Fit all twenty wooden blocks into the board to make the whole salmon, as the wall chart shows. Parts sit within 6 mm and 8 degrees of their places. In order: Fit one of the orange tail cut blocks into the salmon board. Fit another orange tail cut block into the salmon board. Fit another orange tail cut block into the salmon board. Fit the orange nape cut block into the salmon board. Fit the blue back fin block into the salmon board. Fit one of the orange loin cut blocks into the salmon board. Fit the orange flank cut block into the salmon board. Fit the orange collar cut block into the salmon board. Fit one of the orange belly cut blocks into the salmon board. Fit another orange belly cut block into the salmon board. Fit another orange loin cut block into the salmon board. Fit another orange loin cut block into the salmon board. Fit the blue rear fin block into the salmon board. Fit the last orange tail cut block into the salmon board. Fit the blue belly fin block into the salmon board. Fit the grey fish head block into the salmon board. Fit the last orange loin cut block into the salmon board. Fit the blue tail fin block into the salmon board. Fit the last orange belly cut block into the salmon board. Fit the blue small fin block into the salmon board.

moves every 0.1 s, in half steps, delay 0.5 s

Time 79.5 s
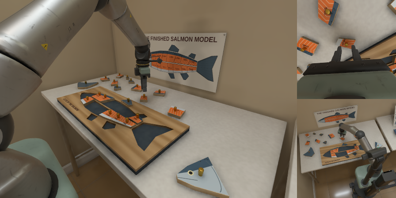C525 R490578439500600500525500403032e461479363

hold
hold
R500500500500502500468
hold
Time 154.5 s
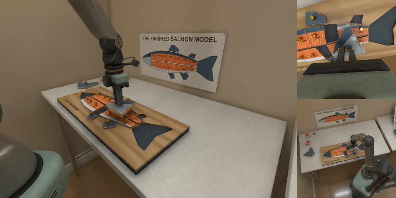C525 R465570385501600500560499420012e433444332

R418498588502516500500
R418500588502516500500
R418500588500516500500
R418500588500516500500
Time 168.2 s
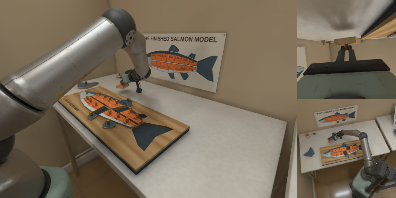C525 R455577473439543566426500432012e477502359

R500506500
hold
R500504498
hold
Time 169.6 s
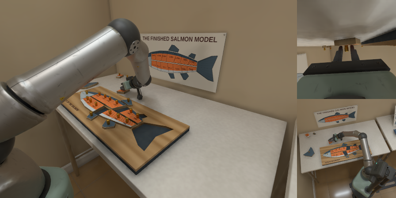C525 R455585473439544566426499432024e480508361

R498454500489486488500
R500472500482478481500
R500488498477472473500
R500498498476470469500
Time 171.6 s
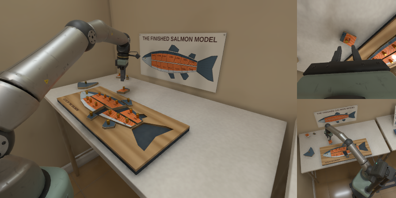C525 R456573472492600500500500400032e440506384

hold
hold
R500514500
R500528498
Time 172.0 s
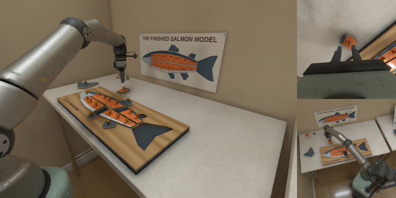C525 R456575472500600500506500400032e437504384

R500540498
R500542500
R502536500
R500526500
R500516500
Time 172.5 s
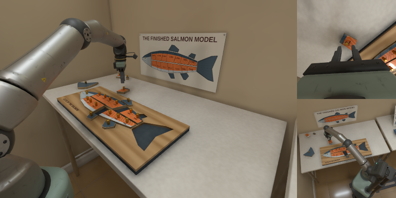C525 R456576472500600500506500400032e437505384

R500508500
R500502500
hold
R500500500500498500468
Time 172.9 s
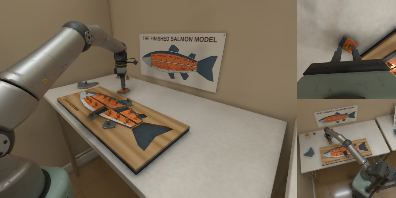C525 R456585472500600500506500400032e437507385

hold
hold
hold
hold
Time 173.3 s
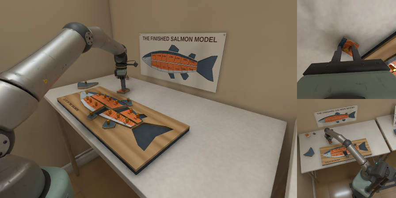C525 R456587472500600500506500400032e437508386

hold
R500494500
R500484500
R498462498
R499442492
R503436474500504500500e506450471
R509442451500508500500
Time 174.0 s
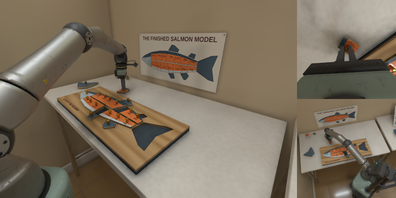C525 R456587472500600500507500400012e437508386

R513460421500514500500
R516480399500516500500
R519492388498518502500
R517498385498520502500
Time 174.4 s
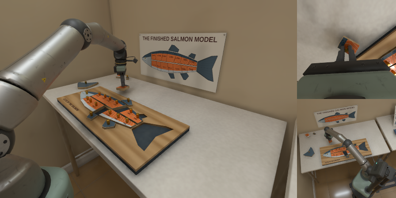C525 R456579471500600500507500400012e436504384

R515500385498518500500
R518500383500518500500
R517500385498518500500
R517500387498520500500
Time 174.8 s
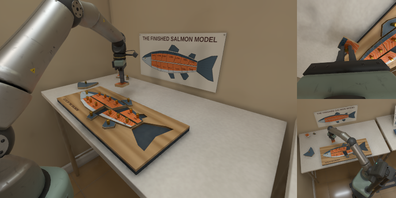C525 R458571455500600501498501400012e437485371

R516500393498518502500
R515502403500514502500
R511512433500510500500
R505522462498506500500
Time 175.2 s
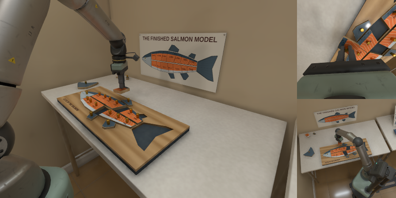C525 R462570430500600501483501401012e435470353

R504524484498504500500
R501520494
R500514500
R500510502
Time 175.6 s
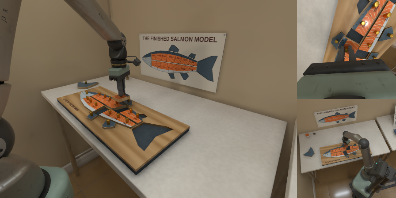C525 R466571406499600501470500404012e433461338

R500508500
R500506500
hold
hold
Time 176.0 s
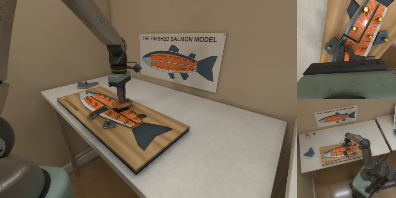C525 R466575401500600500467500406012e433461338

hold
R500502502
R500504502
R498508500
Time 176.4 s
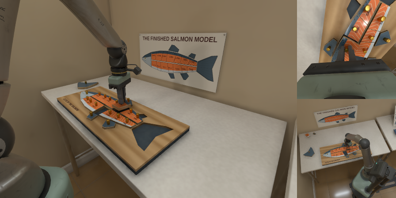C525 R466577401500600500467500406012e433462339

R498508500
R500510500
R500512500
R500512500
R500510500
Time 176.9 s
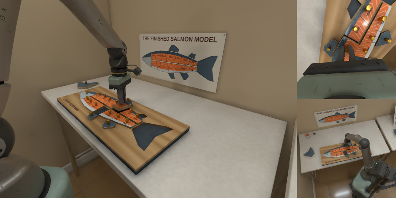C525 R466578401500600500467500406012e434462339

R500508500
R500508500
R500508500
R500508500
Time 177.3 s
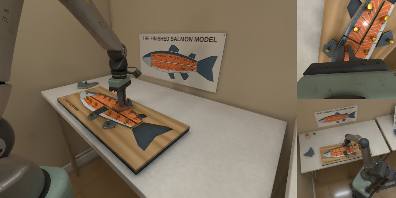C525 R466580401500600500467500406012e434462340

hold
hold
R500502500500500500512
hold
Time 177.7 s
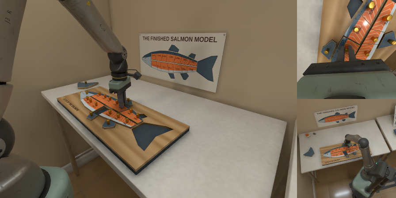C525 R466583401500600500467500406012e434463342

hold
hold
R500498500
R500492500
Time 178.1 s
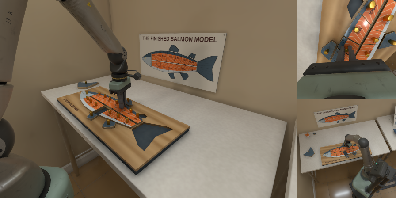C525 R466583401500600500467500406016e435463342

R500482502
R497464506500496498500
R490452511498490498508
R474462529499476494500
R457480551497460490500
R445492567498446486500
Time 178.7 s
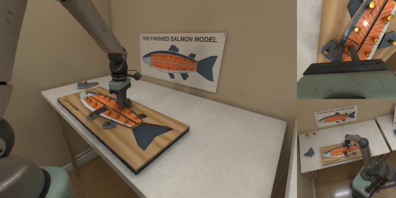C525 R466583401500600500467500406024e434463342

R437498576500440484500e486514530
R435500580502436484500
R435500580504436482500
R433500580506436483500
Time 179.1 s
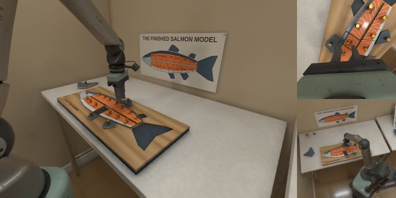C525 R464574404502600500476500403032e431461339

R433500578508436485500
R433502580510436487500
R433500580512436487500
R435500578513438490500
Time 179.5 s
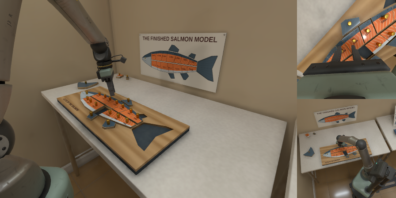C525 R451573420513599503520500402032e428464345

R435500578515438490500
R435500578517436492500
R433500580517436494500
R437500580517436496500
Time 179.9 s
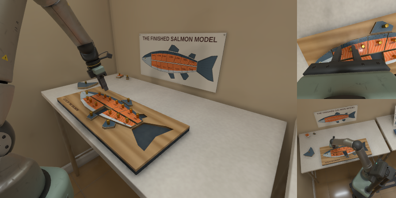C525 R436573438520596517564500424032e423467352

R435500580518436498500
R437500578518436500500
R435500578518436502500
R435502580517436506500
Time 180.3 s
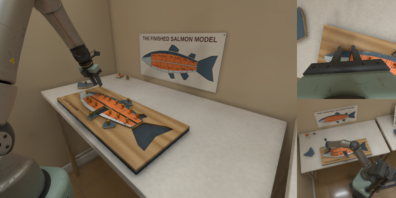C525 R421573455515592536593500463032e422471358

R435500580517436508500
R437500580515436510500
R439498579515438512500
R446498571513444512500
